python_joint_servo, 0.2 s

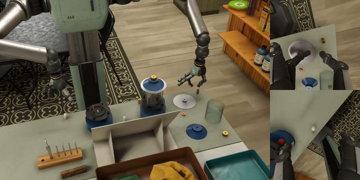R joints 84 39 -126 134 -62 -30 -42, 283 -179 147, -1 1 -100, -76 -65 0, 126, tips 0 -78 144, 23 77 145, 0 76 145, -23 76 145. L joints 83 86 -129 84 -45 7 -18, 317 619 88, 0 -5 -100, 32 95 -5, 25, tips 0 22 145, 23 -98 133, 0 -20 146, -23 -102 129. Torso joints 903. Base. Camera 1524 -75 1146, -75 19 -63, 26 96 -2
right.servo_j([1.468, 0.687, -2.194, 2.340, -1.075, -0.518, -0.739])
right.gripper.move(0.126)
right.move_thumb(0.000, -0.078, 0.144)
right.move_index(0.023, 0.077, 0.145)
right.move_middle(0.000, 0.076, 0.145)
right.move_ring(-0.023, 0.076, 0.145)
left.servo_j([1.456, 1.499, -2.250, 1.470, -0.777, 0.114, -0.321])
left.gripper.move(0.025)
left.move_thumb(0.000, 0.022, 0.145)
left.move_index(0.023, -0.098, 0.133)
left.move_middle(0.000, -0.020, 0.146)
left.move_ring(-0.023, -0.102, 0.129)
torso.move(0.903)
base.move(0.000, 0.000, 0.000)

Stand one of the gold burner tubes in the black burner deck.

right.servo_j([1.357, 0.863, -2.184, 2.347, -1.045, -0.619, -0.871])
right.move_middle(0.000, 0.077, 0.145)
right.move_ring(-0.023, 0.077, 0.145)
left.servo_j([1.293, 1.443, -2.186, 1.335, -0.686, 0.199, -0.268])
left.move_index(0.023, -0.103, 0.129)
